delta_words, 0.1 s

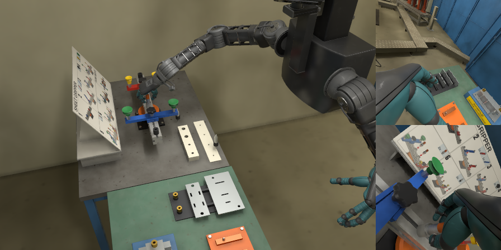R -224 1032 1404, -9 93 36, -97 0 -24, 28, tips 15 25 124, 24 68 125, 6 69 125, -10 41 64. L 393 799 597, -76 62 20, 5 -24 97, 96, tips 15 12 123, 21 -106 124, 4 -106 125, -13 -107 122. Base. Camera 1202, -2 65 76, 100 3 0

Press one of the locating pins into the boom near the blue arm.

R right 0 close 1t500500500i500500500m500500500r500500502 B500500500
